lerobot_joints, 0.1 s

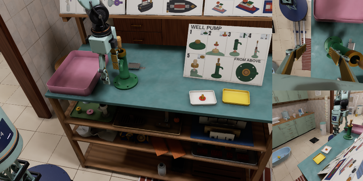R joints -40 39 119 4 21 42, 535 428 170, -1 2 -100, 10 99 2, 110. Torso joints 279. Base. Camera 981 -469 935, -25 69 -67, 96 25 -11
{"j1.pos": -39.7, "j2.pos": 39.4, "j3.pos": 119.5, "j4.pos": 3.6, "j5.pos": 20.5, "j6.pos": 42.0, "grip.pos": 62, "t1.pos": 279.0, "forward.pos": 0.0, "left.pos": 0.0, "turn_left.pos": 0.0}

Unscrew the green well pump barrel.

{"j1.pos": -38.0, "j2.pos": 41.6, "j3.pos": 112.8, "j4.pos": 1.1, "j5.pos": 25.2, "j6.pos": 42.9, "grip.pos": 62, "t1.pos": 279.0, "forward.pos": -0.1, "left.pos": -0.1, "turn_left.pos": 0.0}
